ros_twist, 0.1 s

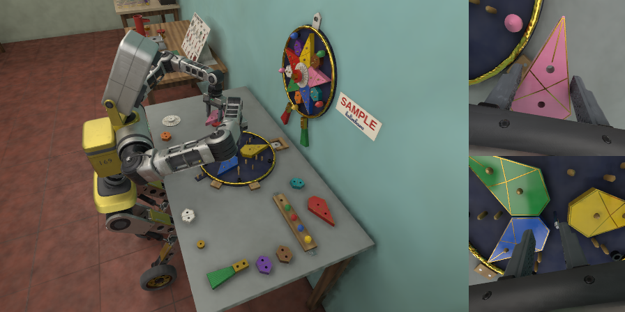R 456 -61 91, 0 0 -100, 97 22 0, 31. L 432 164 92, -12 -7 -99, -56 83 1, 60. Base. Camera 133 -909 900, 25 67 -70, 93 -36 0

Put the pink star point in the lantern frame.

right_twist: {linear: {x: 0.054, y: -0.225, z: -0.002}, angular: {x: 0.02, y: -0.01, z: -0.14}}
right_gripper: {position: 0.031}
left_twist: {linear: {x: 0.051, y: -0.241, z: -0.002}, angular: {x: 0.00, y: 0.00, z: 0.97}}
left_gripper: {position: 0.055}
cmd_vel: {linear: {x: 0.000, y: 0.000}, angular: {z: 0.00}}
